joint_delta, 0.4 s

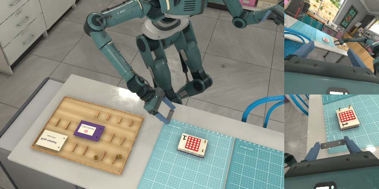R joints 56 96 -90 104 -33 18 -76, 422 -439 68, 65 39 -65, 51 -86 0, 79. L joints 24 20 11 106 -80 88 -27, 464 168 287, 23 -97 -7, -92 -24 32, 110. Torso joints 341. Base. Camera 1007 -1080 1136, -52 43 -74, 63 77 0

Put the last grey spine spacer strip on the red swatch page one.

R529343567351299557718493 B500500500
